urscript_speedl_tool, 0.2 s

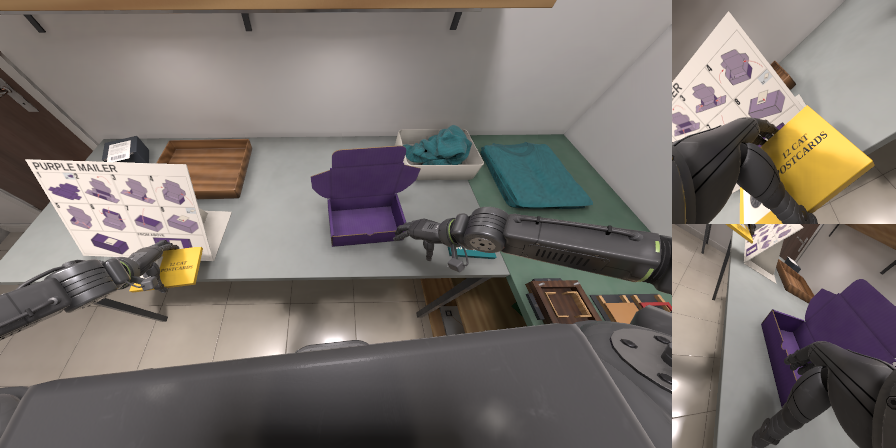R 208 549 274, -1 100 -1, -77 0 63, 81, tips 13 -10 103, 18 89 104, 3 90 106, -11 90 102, -23 86 87. L -436 559 216, 0 100 0, 13 0 -99, 81, tips 12 16 100, 17 -99 99, 4 -98 100, -10 -98 98, -24 -91 84. Base. Head -6 57. Camera 661, 0 84 54, 100 0 0

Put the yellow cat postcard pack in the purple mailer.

speedl(in_tool([0.001, -0.003, -0.001, 0.00, 0.00, 0.00]), a=5) # right
rq_move(0) # right
set_thumb([0.000, 0.000, 0.000]) # right
set_index([0.000, 0.000, 0.000]) # right
set_middle([0.000, 0.000, 0.000]) # right
set_ring([0.000, 0.000, 0.000]) # right
set_little([0.000, 0.000, 0.000]) # right
speedl(in_tool([0.001, 0.003, -0.001, 0.00, 0.00, 0.00]), a=5) # left
rq_move(0) # left
set_thumb([0.000, 0.000, 0.000]) # left
set_index([0.000, 0.000, 0.000]) # left
set_middle([0.000, 0.000, 0.000]) # left
set_ring([0.000, 0.000, 0.000]) # left
set_little([0.000, 0.000, 0.000]) # left
set_base([-0.003, -0.247, -0.01])
set_head([0.00, 0.00])
